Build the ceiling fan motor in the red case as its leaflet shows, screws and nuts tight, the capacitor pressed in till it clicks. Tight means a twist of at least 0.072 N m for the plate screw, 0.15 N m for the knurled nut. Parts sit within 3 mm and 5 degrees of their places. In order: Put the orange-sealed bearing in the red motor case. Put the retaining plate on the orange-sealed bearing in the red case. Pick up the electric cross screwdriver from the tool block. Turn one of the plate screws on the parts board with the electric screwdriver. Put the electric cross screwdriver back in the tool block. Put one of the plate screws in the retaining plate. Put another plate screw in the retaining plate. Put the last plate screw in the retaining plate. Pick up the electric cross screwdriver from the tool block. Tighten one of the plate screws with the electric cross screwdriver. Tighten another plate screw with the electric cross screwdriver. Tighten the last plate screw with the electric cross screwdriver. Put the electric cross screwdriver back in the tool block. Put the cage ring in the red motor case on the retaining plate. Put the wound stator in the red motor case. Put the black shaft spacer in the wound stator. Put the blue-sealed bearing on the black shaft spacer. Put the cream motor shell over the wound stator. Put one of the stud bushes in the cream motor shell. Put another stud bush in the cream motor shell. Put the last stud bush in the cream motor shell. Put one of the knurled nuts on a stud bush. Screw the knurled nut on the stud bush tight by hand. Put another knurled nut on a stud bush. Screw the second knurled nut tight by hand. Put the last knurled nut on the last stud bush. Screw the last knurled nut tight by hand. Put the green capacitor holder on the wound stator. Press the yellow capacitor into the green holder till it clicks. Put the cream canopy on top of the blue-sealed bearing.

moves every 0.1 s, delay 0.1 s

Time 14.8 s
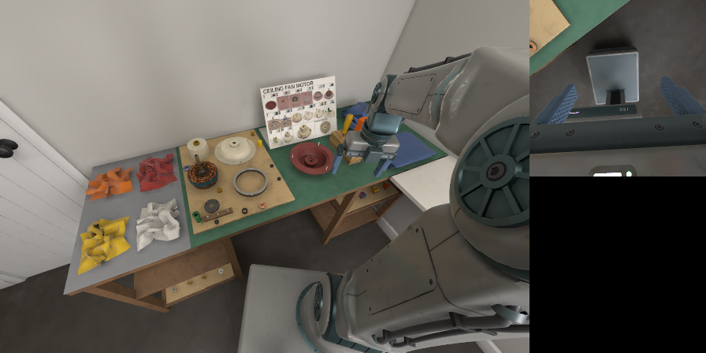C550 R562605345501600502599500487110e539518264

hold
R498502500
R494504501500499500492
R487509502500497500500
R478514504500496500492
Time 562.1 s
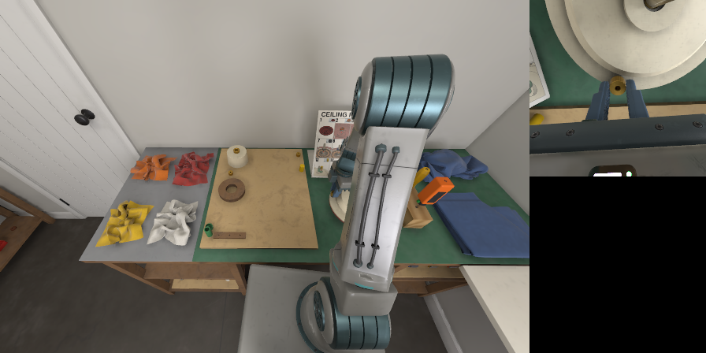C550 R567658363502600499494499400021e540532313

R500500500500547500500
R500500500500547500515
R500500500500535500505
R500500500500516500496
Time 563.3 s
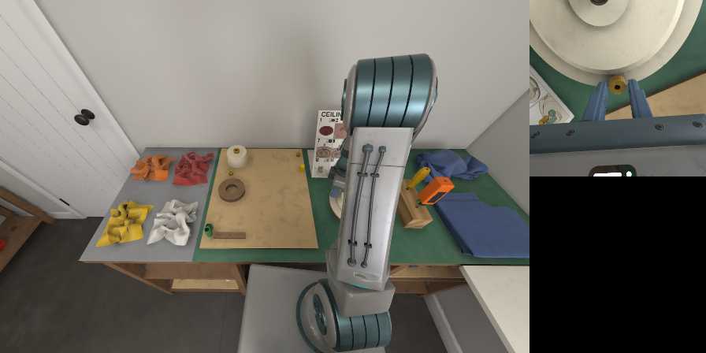C550 R567658362501600499466499406027e538533313

R500499500500465500496
R500499500500484500500
hold
R499500500500500500496
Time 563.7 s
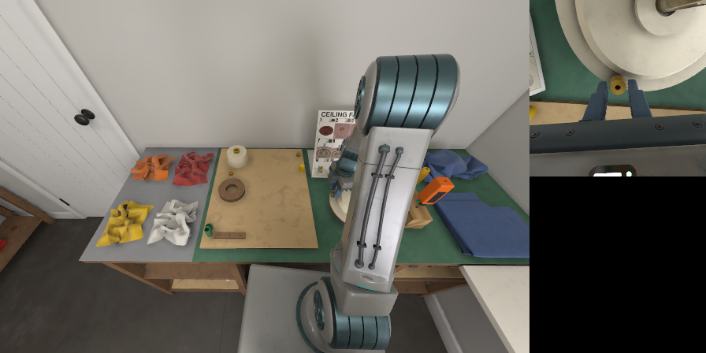C550 R567658363502600500514500401026e542532312

hold
R500500500500500500496
hold
R500500500500501500496
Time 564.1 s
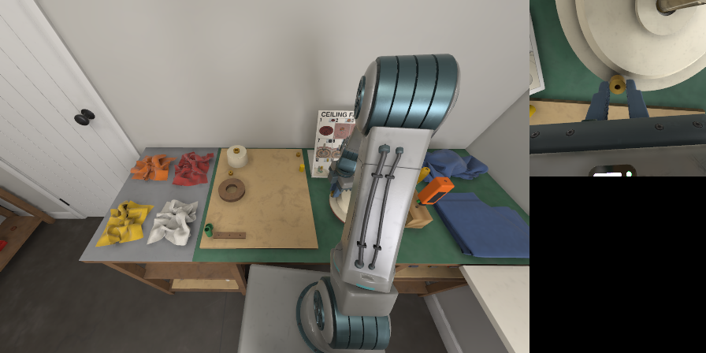C550 R567658363502600500514499401021e541532312

R500500500500512500500
R500500500500530500500
R500500500500542500500
R500500500500546500500
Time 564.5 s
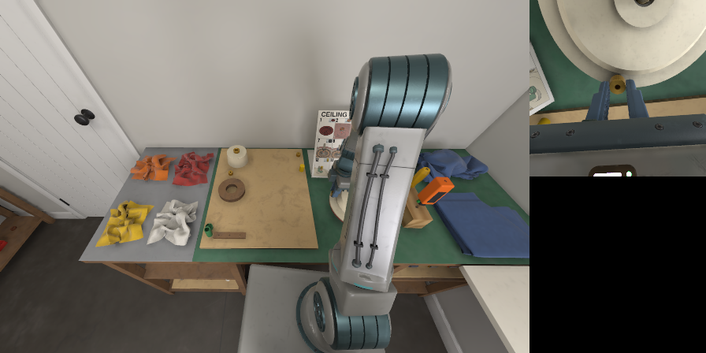C550 R567658363502600499485499401021e540532312

R501500499500546500500
R501500499500546500500
R501500499500535500500
hold
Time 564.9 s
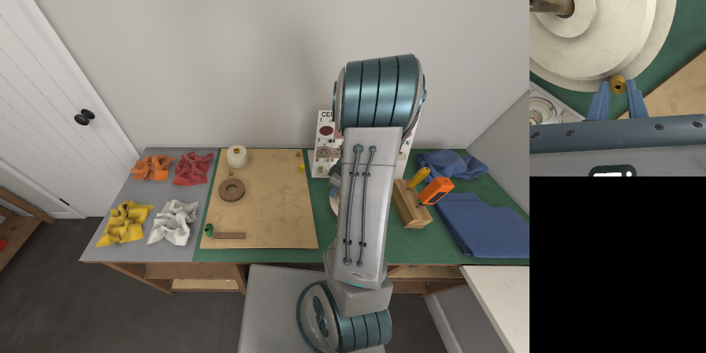C550 R567658362501600499427499431021e534533314

hold
R501500499500500499514
R501500499500500499505
hold
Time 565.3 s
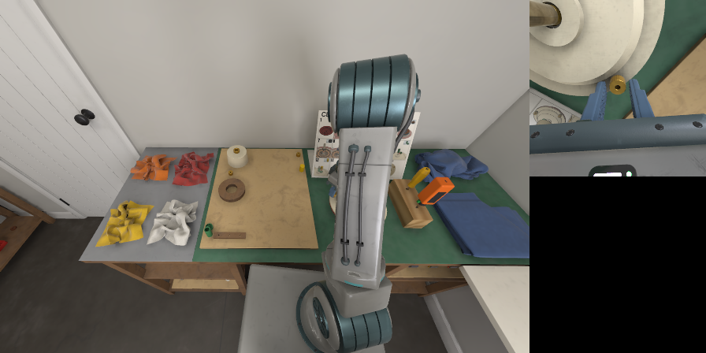C550 R567658362501600499422500437032e533534315

R500500500499488500500
R499500500499470500500
R500500500500458500500
R500500500500454501500
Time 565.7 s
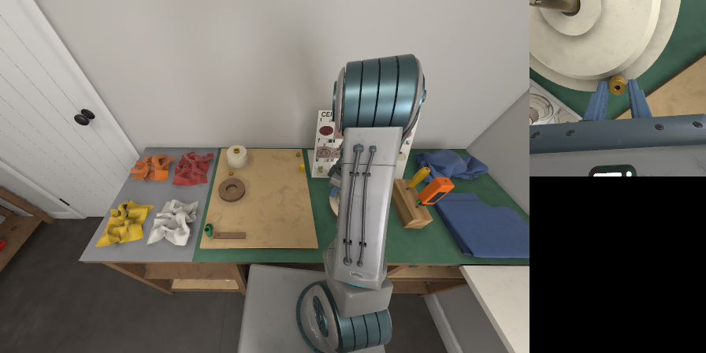C550 R567658362502600498443500418026e534533314

R500500500500454501500
R500500500500455500500
R500500500500466500500
R500500500500484500500
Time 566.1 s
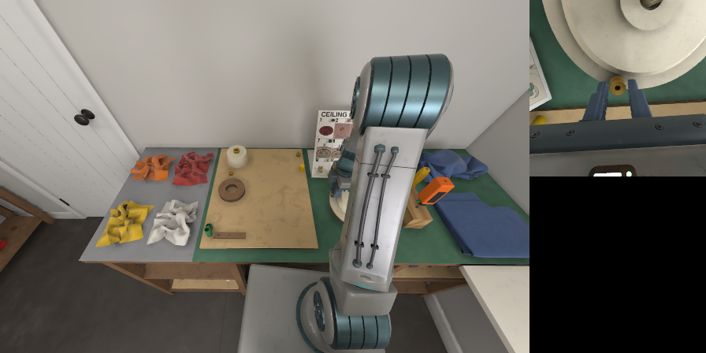C550 R567658363502600500505499400026e540532312

R500500500
R499500500500500500496
hold
R500500500
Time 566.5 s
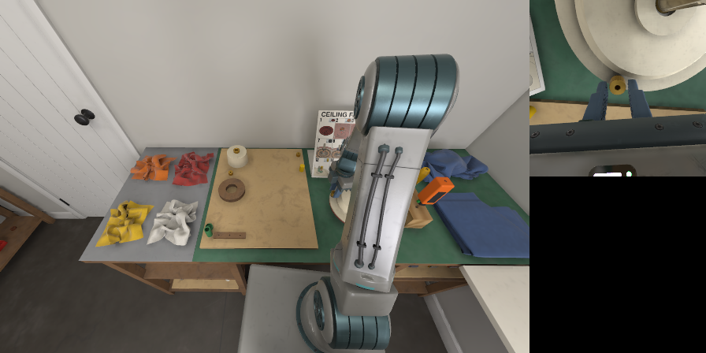C550 R567658363502600500513499401022e541532312

R500500500500500500496
hold
R500500500500500500496
hold
R500500500500512500500
R500500500500530500500
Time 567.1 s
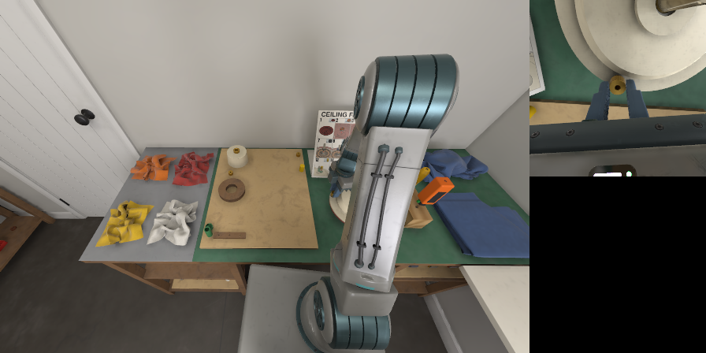C550 R567658363502600500513499401021e541532312

R500500500500542500500
R499500500500545500500
R499500500500546500500
R499500500500546500515
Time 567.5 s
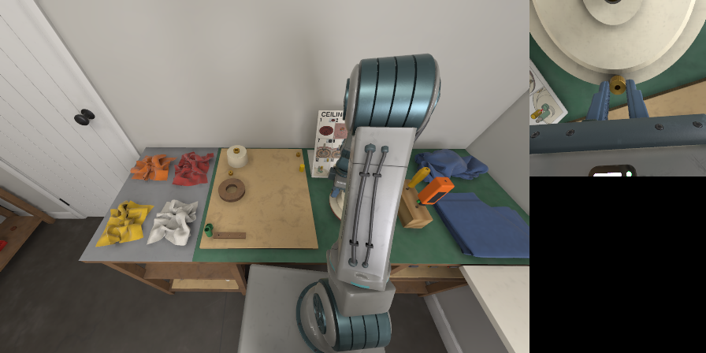C550 R567658362502600499461499408021e537533313

R500500500500534500505
R500500500500515500500
R501500500500492500496
R500499500500470500500
